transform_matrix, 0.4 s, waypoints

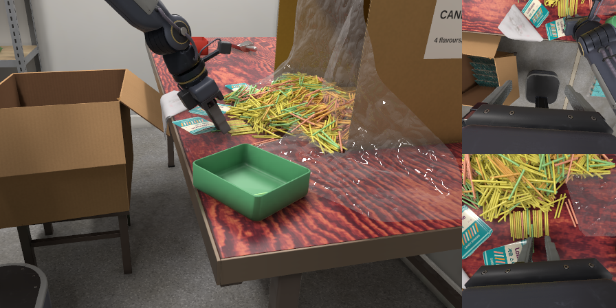R 697 -47 20, 50 5 -87, 17 -98 4, 24. L 482 88 312, 0 0 -100, 0 -100 0, 110. Camera 510 -852 327, 23 88 -41, 97 -24 3
right matrix: 0.850 0.174 0.498 0.697 0.171 -0.984 0.052 -0.047 0.499 0.041 -0.866 0.020; gripper: 0.024
left matrix: 1.000 0.000 -0.002 0.482 0.000 -1.000 0.000 0.088 -0.002 0.000 -1.000 0.312; gripper: 0.110

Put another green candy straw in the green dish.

right matrix: 0.852 0.173 0.494 0.695 0.154 -0.985 0.080 -0.035 0.501 0.007 -0.866 0.021; gripper: 0.013
left matrix: 1.000 0.000 -0.001 0.482 0.000 -1.000 0.001 0.088 -0.001 -0.001 -1.000 0.312
